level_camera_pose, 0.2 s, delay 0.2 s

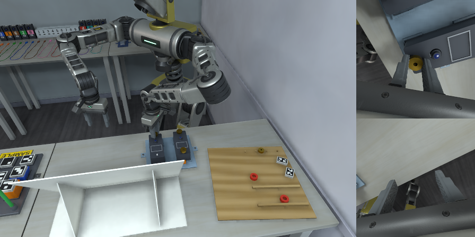R -358 640 761, 0 100 0, -99 0 12, 68. L -119 698 755, 0 100 0, -40 0 -91, 23. Base. Camera 772, -2 63 77, 100 2 0
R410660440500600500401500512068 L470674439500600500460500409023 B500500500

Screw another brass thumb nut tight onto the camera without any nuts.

L470675439500600500458500409038
